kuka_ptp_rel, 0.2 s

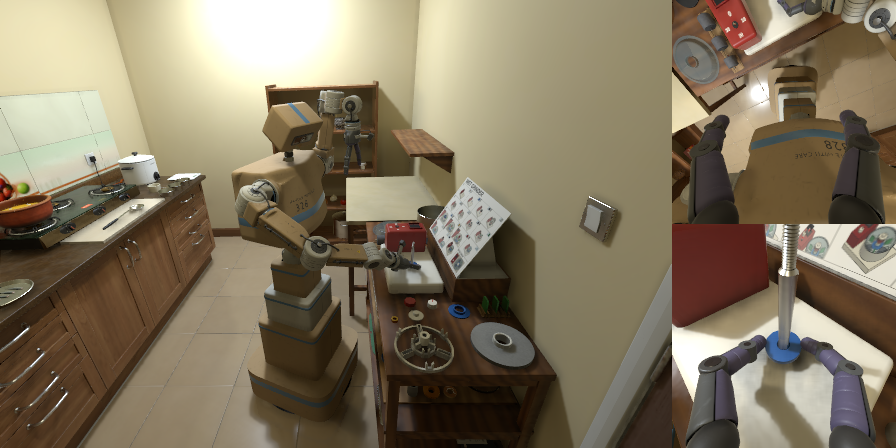R joints 61 9 -77 57 -27 6 142, 538 68 85, 33 81 -49, 93 -38 0, 40, tips 0 -29 146, 0 27 146. L joints 170 -3 -120 85 -68 81 -98, 272 80 480, 0 0 -100, 0 -100 0, 126, tips 0 75 146, 0 -74 147. Torso joints 477. Base. Camera 732 -1087 822, -38 82 -43, 91 41 -4

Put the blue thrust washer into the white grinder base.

R: PTP_REL {A1 -0.55, A2 -0.87, A3 -0.28, A4 -2.20, A5 0.60, A6 1.16, A7 -1.01}
R: GRIP(24.2)
